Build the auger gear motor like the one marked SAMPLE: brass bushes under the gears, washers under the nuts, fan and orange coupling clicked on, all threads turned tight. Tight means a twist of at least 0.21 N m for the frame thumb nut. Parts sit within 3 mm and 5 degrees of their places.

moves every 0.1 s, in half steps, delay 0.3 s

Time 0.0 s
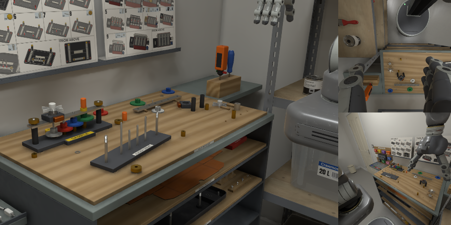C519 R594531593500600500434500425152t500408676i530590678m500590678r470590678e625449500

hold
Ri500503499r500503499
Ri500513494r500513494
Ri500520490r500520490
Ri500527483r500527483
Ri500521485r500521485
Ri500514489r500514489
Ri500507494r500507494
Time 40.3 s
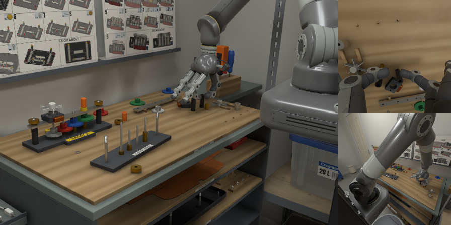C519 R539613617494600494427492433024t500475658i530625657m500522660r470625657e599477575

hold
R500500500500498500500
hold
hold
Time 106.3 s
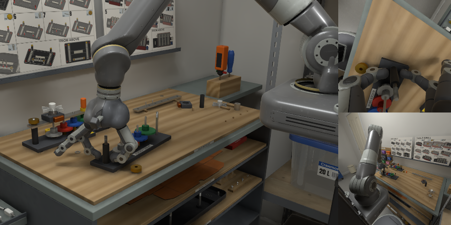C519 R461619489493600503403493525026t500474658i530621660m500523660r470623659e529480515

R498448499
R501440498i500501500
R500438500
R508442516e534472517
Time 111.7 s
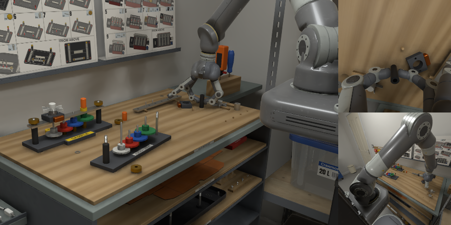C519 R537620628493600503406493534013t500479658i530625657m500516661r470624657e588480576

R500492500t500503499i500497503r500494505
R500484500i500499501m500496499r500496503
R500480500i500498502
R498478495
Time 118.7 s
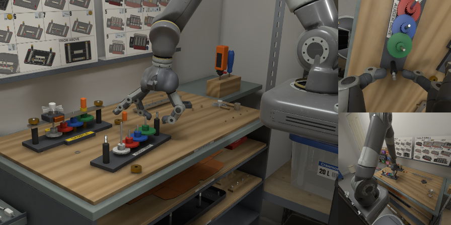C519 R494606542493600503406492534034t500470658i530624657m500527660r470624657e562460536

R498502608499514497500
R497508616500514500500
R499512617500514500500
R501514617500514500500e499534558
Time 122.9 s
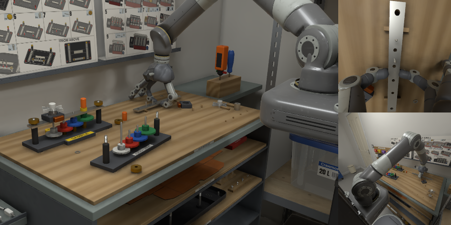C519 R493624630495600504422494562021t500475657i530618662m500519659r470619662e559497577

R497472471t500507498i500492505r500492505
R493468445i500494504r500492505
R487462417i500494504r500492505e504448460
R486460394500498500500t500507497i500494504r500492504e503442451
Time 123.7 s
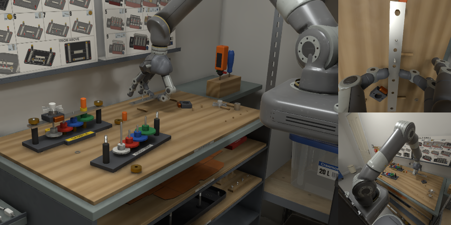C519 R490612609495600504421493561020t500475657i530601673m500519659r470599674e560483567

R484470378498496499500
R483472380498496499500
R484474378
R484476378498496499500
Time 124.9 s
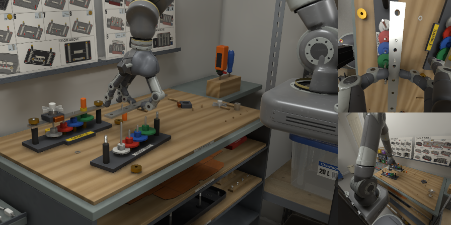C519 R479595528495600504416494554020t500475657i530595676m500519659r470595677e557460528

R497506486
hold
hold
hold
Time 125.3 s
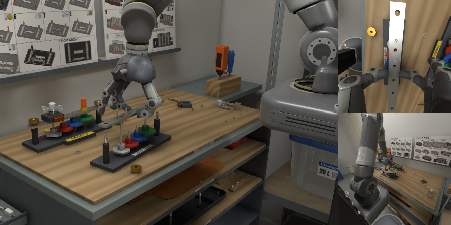C519 R478596515495600503415494553020t500475657i530595676m500519659r470595677e554461524

R501506503496498498500
R501512503495498496500
R498514504
R499512502499500497500
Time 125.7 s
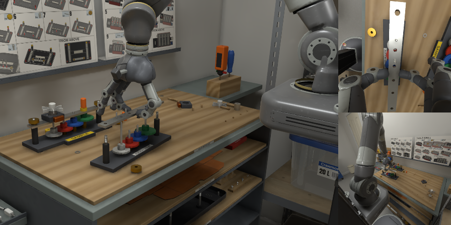C519 R478596515495600503415495553020t500475657i530595676m500519659r470595677e554461524

R500510500
R500510500
hold
hold
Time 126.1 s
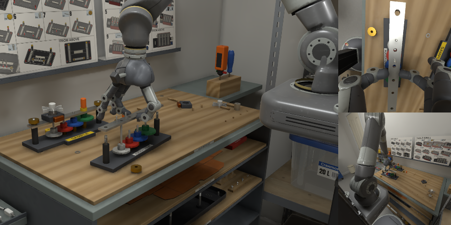C519 R478600515498600501415498552020t500475657i530595676m500519659r470595677e551464526

hold
R502504501
R502510501
R501512498
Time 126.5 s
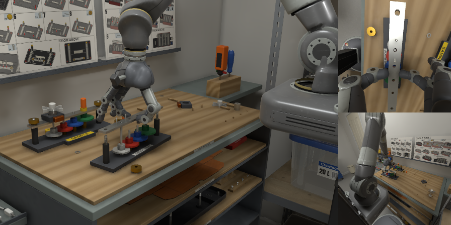C519 R478601515498600501415498552020t500475657i530595676m500519659r470595677e550464526

R501510498
R500510500
R500512500
R500514500
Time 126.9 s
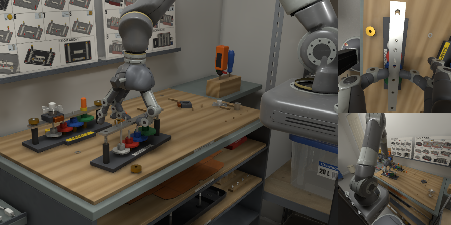C519 R478603515498600501415498552020t500475657i530595676m500519659r470595677e549465527

R503516499
R502516501
R500514500
R500512500
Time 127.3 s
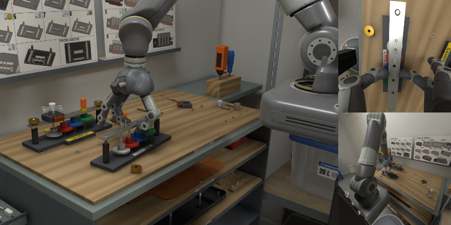C519 R478606515498600501415498552020t500475657i530595676m500519659r470595677e548466527

R500510500
hold
R500500500
hold
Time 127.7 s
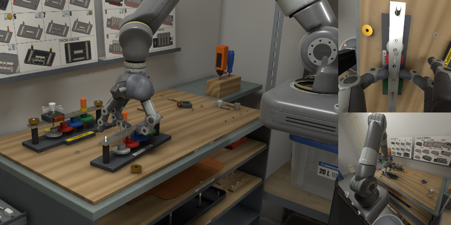C519 R478609515498600501415498552020t500475657i530595676m500519659r470595677e545468527

hold
R500500500t500504498m500495498
Rt500499500m500499500
Rt500498500m500501500
Rt500497500m500502500
Rt500496500m500504500
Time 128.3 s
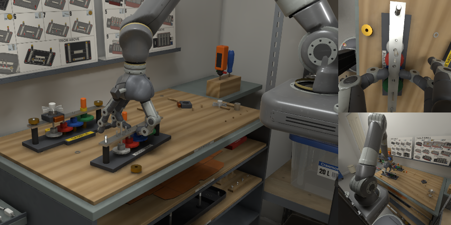C519 R478609515498600501415498552021t500475657i530595676m500519659r470595677e545468527

Rt500495500i500509496m500507500r500509496
Rt500497500i500517491r500517491
Rt500499500i500517490r500518489
Ri500515490r500514491
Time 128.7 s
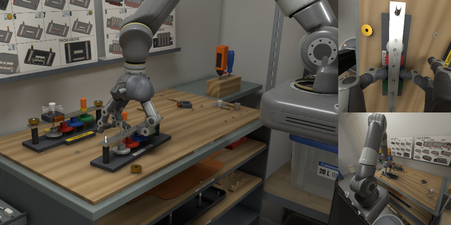C519 R478609515498600501415498552028t500471657i530595676m500523660r470595676e545468527

Ri500514490r500512491
R500492500i500511491r500510491
R500480500i500507494r500506495
R502464501
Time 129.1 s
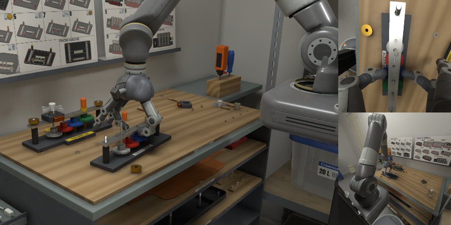C519 R478609515498600501415498552035t500469657i530613666m500527660r470613666e545468527

R502450501r500505496
R492448499500490500500i500501499r500503497
R477460497500474500500r500502498
R458482496501454498500
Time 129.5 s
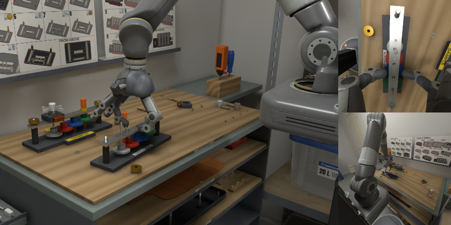C519 R478604515498600501415498552035t500470657i530624658m500528660r470622659e550464526

R440506494499436497500
R427522493499428497500
R421530491501426498500e435564531
R420536490500424500500
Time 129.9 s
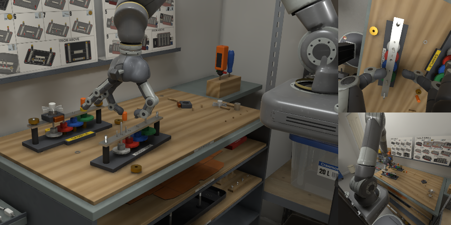C519 R473597515498600501406498534035t500470657i530624657m500528660r470624657e550465527

R418542489500424500500
R420546490502428501500
R426548491501438503500
R442540493501454503500
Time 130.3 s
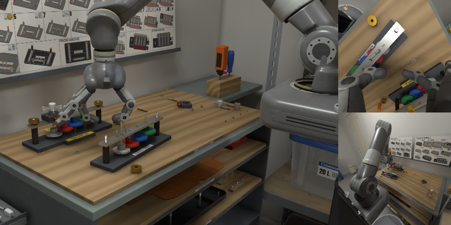C519 R454604513500600499404500470035t500470657i530625657m500528660r470624657e532483534

R463528495501474503500
R481516499501488503500
R494506500
hold
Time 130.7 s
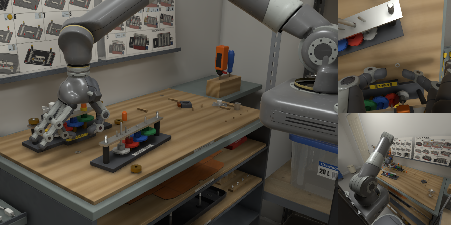C519 R440613511501600500423500436035t500470657i530625657m500528660r470625657e523495534

hold
R502512501t500504500m500496500
R502526501t500502500i500499501m500498499r500499501
R501534503t500504499i500495504m500494498r500495504
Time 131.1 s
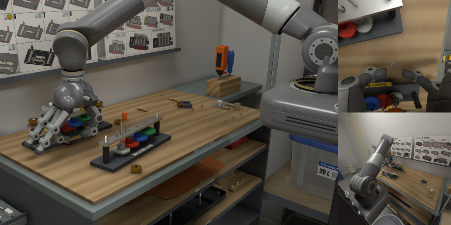C519 R437615510500600500427500432035t500470657i530625657m500528660r470625657e521498533

R501536503t500499500i500501500m500499500r500500499
R502532501t500502499i500499501m500496499r500499501
R502522501t500502501i500503498m500500502r500503497
R502510501t500501500i500501500m500498500r500501500
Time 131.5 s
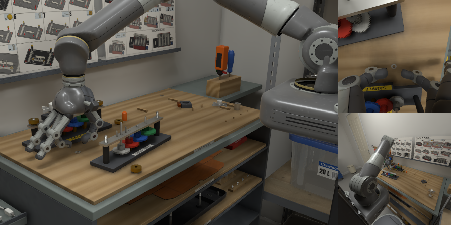C519 R438621511500600500427500432028t500472657i530622659m500524659r470622659e519501533

Rt500504499i500495504m500493498r500495505
R500502500t500507497i500492507m500489495r500493506
Rt500506498i500491508m500492497r500493506
Rt500502502i500505495m500500503r500504496
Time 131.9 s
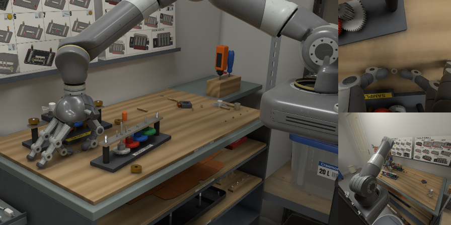C519 R438625511500600500427500432025t500474657i530624657m500522659r470624657e518503533

Rt500502502i500506495m500500504
Rt500502502m500499503
Rt500504501m500496501
Rt500505500m500496500
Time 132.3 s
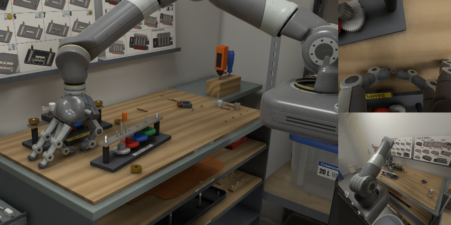C519 R438624511499600500427499432012t500479656i530619662m500514657r470620661e519503534

Rt500505500m500495500
Rt500500499m500499500
Rt500502499i500498502m500496498r500497503
Rt500503498i500493506m500494496r500493506
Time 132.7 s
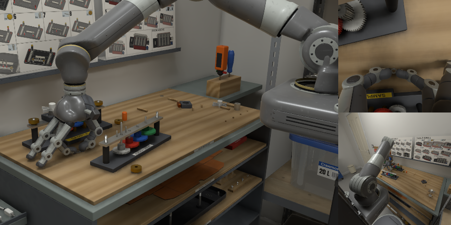C519 R438624511500600500427500432008t500482658i530625657m500513660r470624657e519503533

R502496501i500492507r500493506
R500488500t500504498i500492506m500494497r500492506
R500480500i500492506r500492506
R503474499498502499500i500492506r500492506
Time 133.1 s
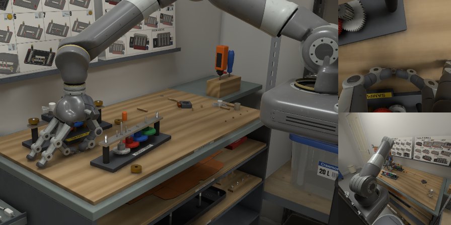C519 R438624511500600500427500432007t500482658i530621660m500512660r470620661e519502533

R509464493498516499500i500492505r500492505
R515456485500534500500i500492505r500492505
R527448472500552500500i500494504r500492505
R538444466500566500500i500493504r500492505e530442480
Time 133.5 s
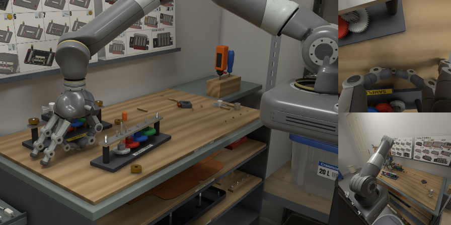C519 R438621511500600500426500432007t500482658i530613667m500512660r470612667e520500533

R544446462501574498500i500495503r500492504
R548450459501576498500
R547456455500576500500
R549462456498574499500i500499500r500497501
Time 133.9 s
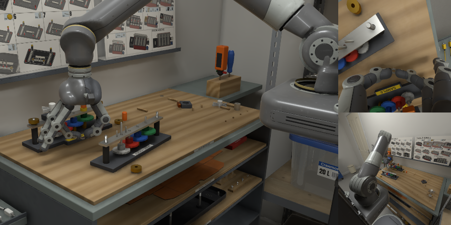C519 R444610505499600500407499464007t500482658i530604672m500512660r470603673e525489530

R548474459499568497500
R541486465501558498500
R529500473500538500500i500497501
R518508484500520500500
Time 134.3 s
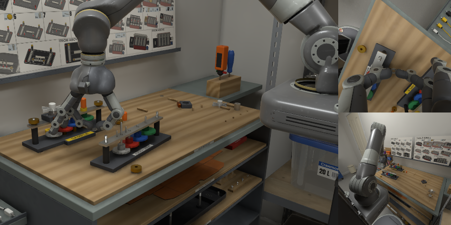C519 R454600496499600500402499522007t500482658i530601674m500512660r470596676e533476522

R509508493i500496502
R502504496498502499500
R500500500
hold
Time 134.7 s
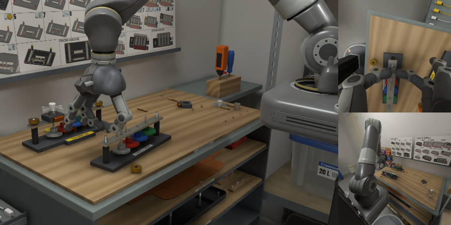C519 R461599490499600501414499551007t500482658i530598675m500512660r470595676e537472516

hold
R500506500
R500510500503500499500
R499510502
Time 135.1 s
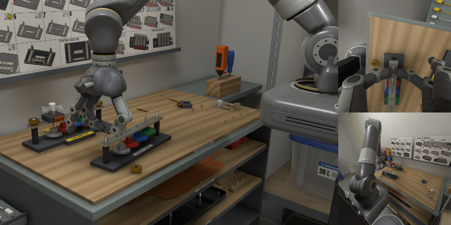C519 R462599489500600500415500552007t500482658i530595676m500512660r470595676e537472516

R501508503
R500506500
hold
R500502500
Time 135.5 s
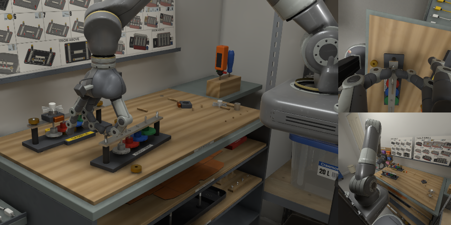C519 R461601489500600501415500552007t500482658i530595676m500512660r470595676e536473516

R501502503
R501502503
R500504500
R500506500
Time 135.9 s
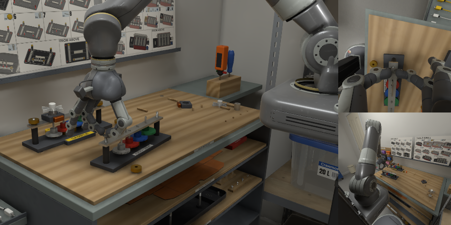C519 R461602489500600501415500552007t500482658i530595676m500512660r470595676e535473516

R500506500
hold
hold
R500500500
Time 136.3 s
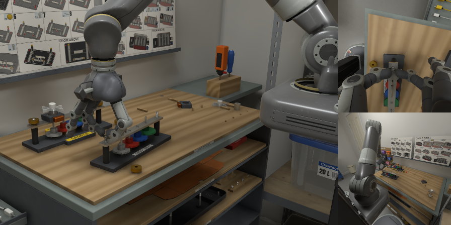C519 R461603489500600501415500552007t500482658i530595676m500512660r470595676e535474516

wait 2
R500508500
R500514500
R500514500
R500510500
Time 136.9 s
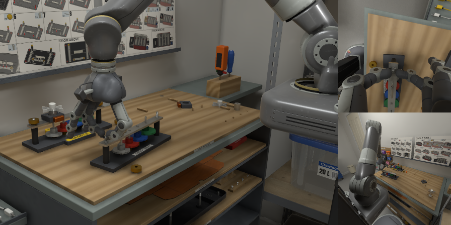C519 R461603489500600501415500552007t500482658i530595676m500512660r470595676e534474516

hold
R500502500
hold
hold
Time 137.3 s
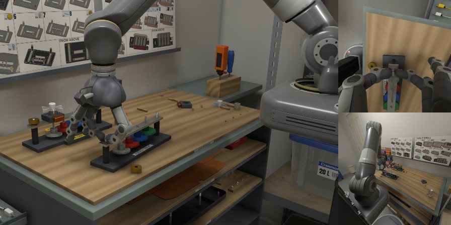C519 R461606489500600501415500552007t500482658i530595676m500512660r470595676e533475516

Rt500502499m500497499
Rt500500501m500499500
Rt500498500m500502500
Rt500497500m500503500
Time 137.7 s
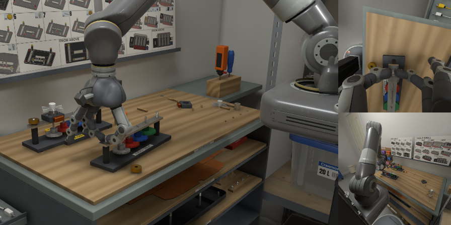C519 R461606489500600501415500552007t500482658i530595676m500512660r470595676e533475516

Rt500495500m500505500
Rt500491500i500508496m500509500r500508496
Rt500491501i500517491m500510500r500517491
Rt500492501i500518489r500517490
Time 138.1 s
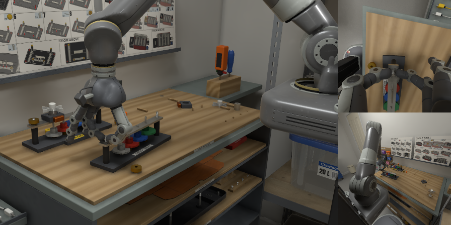C519 R461606489500600501415500552010t500481658i530595676m500513660r470595676e533475516

Ri500514490m500503500r500516489
Rt500502500i500510492r500514490
R502494501i500511491m500499500
R502482501t500504500r500506495e507494509
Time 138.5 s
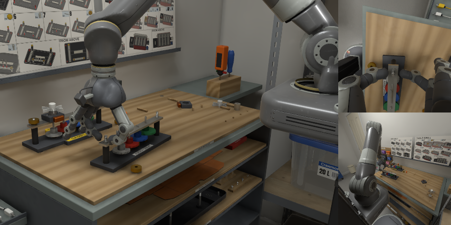C519 R461606489500600501415500552029t500471658i530612667m500524660r470611667e533475516

R502464510500496500500i500505496r500502498e518486514
R505446530500490500500r500502498
R514446556501482498500r500504496
R521460589501474498500
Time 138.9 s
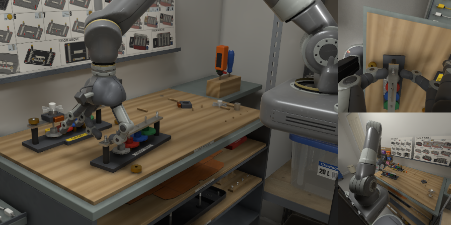C519 R462604490500600501414500552026t500474658i530623658m500523660r470622659e535473517

R523476610501468498500r500504496
R527488617503468499500r500503497
R527498617503470499500
R527504616503470499500
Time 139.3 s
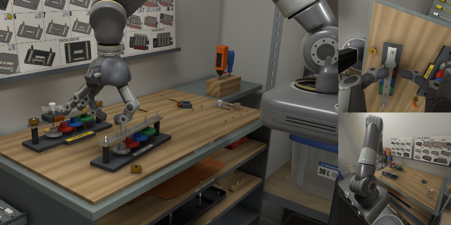C519 R464594501500600502408500540025t500474658i530625657m500523660r470622660e542468522

R527506617503470499500
R527510616503472499500r500503497
R528512614503472499500e523508553
R526514615503472499500
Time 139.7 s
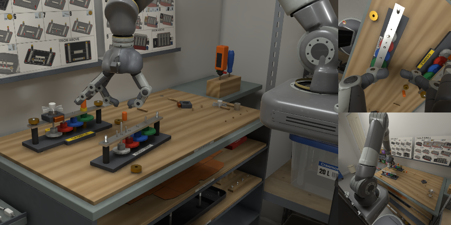C519 R471593531500600503401499514025t500474658i530625657m500523660r470621660e552466535

R527516617503472499500r500503497
R527516616503472499500
R526516613502474501500r500503497
R526518613504474502500r500503497
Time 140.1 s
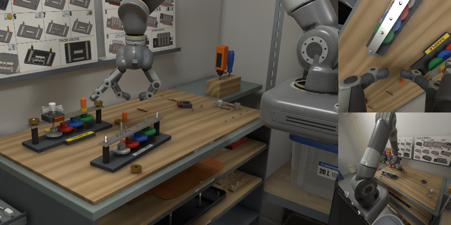C519 R477596557500600504400500491025t500474658i530625657m500523660r470620661e557468547

R527520616504474502500r500506494
R527520616502474501500
R526522615502474501500
R526524615504474502500
